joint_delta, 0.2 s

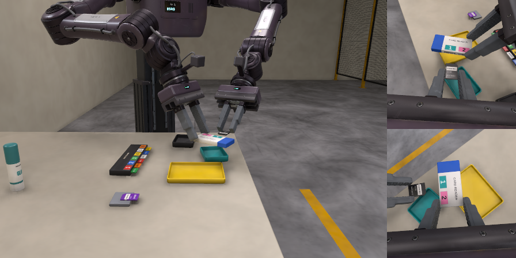R joints 43 47 -50 85 -55 -27 77, 611 -236 83, 46 20 -87, 39 -92 -1, 41. L joints 78 7 -116 65 -10 1 -91, 611 -149 84, 37 -67 -64, -88 -47 -1, 23. Torso joints 784. Camera 1196 -629 294, -81 52 -28, 54 84 0

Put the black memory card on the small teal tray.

R515489494453521473545490 L483519517580498359545490 T501
